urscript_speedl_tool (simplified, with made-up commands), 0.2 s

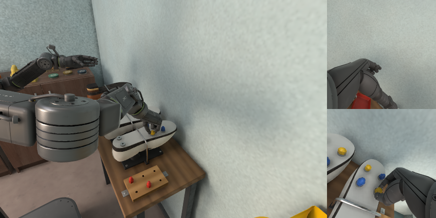R -30 457 562, -2 100 0, 94 2 33, 4, tips 13 29 104, 13 53 105, 6 37 55, -8 34 49, -18 33 44. L -368 291 901, 93 9 -36, -36 -2 -93, 81, tips 13 10 103, 18 -89 104, 3 -89 105, -11 -90 102, -24 -88 86. Base. Camera 592, 2 53 85, 100 -3 0

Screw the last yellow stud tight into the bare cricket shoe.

right: speedl(in_tool([-0.001, 0.000, -0.003, 0.00, 0.02, 0.74]), a=5)
right: rq_move(255)
right: set_thumb([-0.001, -0.019, 0.007])
right: set_index([-0.003, 0.024, 0.008])
right: set_middle([0.000, 0.000, 0.000])
right: set_ring([0.000, 0.000, 0.000])
right: set_little([0.000, 0.000, 0.000])
left: speedl(in_tool([0.000, 0.000, 0.000, 0.00, 0.00, 0.00]), a=5)
left: rq_move(0)
left: set_thumb([0.000, 0.000, 0.000])
left: set_index([0.000, 0.000, 0.000])
left: set_middle([0.000, 0.000, 0.000])
left: set_ring([0.000, 0.000, 0.000])
left: set_little([0.000, 0.000, 0.000])
set_base([0.000, 0.000, 0.00])
